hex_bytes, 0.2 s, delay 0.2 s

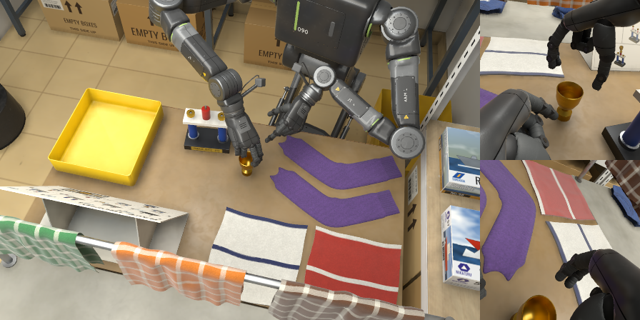R 34 1051 705, 0 100 1, 50 1 -87, 73, tips 15 2 124, 24 91 125, 6 90 126, -10 41 66, -21 40 59. L 105 1077 815, -71 70 8, 11 1 99, 62, tips 15 5 125, 15 -99 125, 6 -44 74, -10 -41 66, -22 -39 60. Base. Camera 1173, 1 84 54, 100 -1 0

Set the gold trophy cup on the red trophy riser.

7FE7F58D08008008003C98008008008008008008008008008008008008008008008008008008008008005BA800800800800800800800800800800800800800800800800800800
